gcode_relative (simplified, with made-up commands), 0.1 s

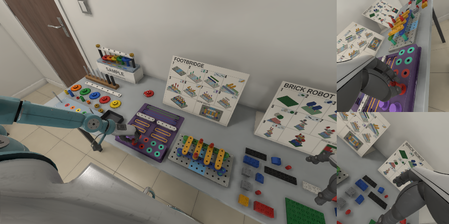R 383 -294 253, 0 0 -100, 100 0 0, 96, tips 15 -12 123, 21 106 124, 4 106 125. L 328 333 59, 5 -5 -100, -70 71 -8, 6, tips 15 -38 124, 24 -58 124, 6 -60 125. Base. Camera 110 33 670, 58 28 -77, 43 -90 0

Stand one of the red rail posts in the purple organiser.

T2 G91 G1 X-1.1 Y0.1 Z-2.9 A0.0 B0.0 C0.0 S0.0
